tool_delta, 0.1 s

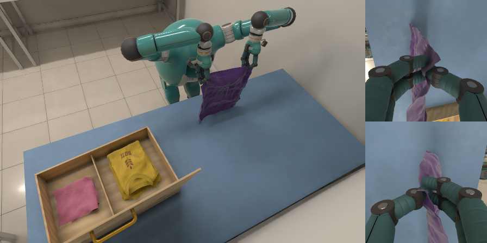R 139 707 733, 10 98 -17, -41 20 89, 0, tips 0 0 141, 12 2 143, -12 4 145. L 375 707 844, 5 98 -20, 41 -20 -89, 0, tips 0 3 142, 12 -4 144, -12 -5 144. Base. Camera 1030, 4 82 57, 100 -5 0

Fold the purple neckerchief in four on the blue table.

R501492508499500500500t500520486i500484491m500482489 L501508508501500500500t500481487i500516491m500516491
